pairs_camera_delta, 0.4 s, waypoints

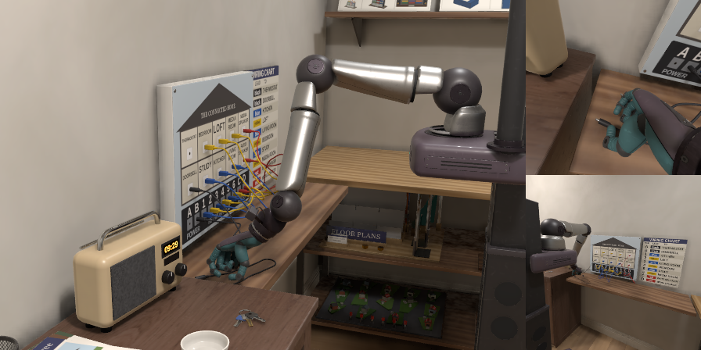R -94 257 1464, -22 97 -11, -85 -13 51, 12, tips 18 28 106, 18 66 108, 7 44 74, -10 40 66, -21 39 60. Base. Camera 624, 1 -97 -24

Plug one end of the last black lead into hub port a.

position x=-5 y=+33 z=+0 rotation rx=+0.2 ry=+1.5 rz=+0.3 grip=+1 thumb thumb_x=+0 thumb_y=+0 thumb_z=+0 index index_x=+0 index_y=-1 index_z=+0 middle middle_x=+0 middle_y=+0 middle_z=+0 ring ring_x=+0 ring_y=+0 ring_z=+0 little little_x=+0 little_y=+0 little_z=+0 | base forward=+0 left=+0 turn_left=+0.0
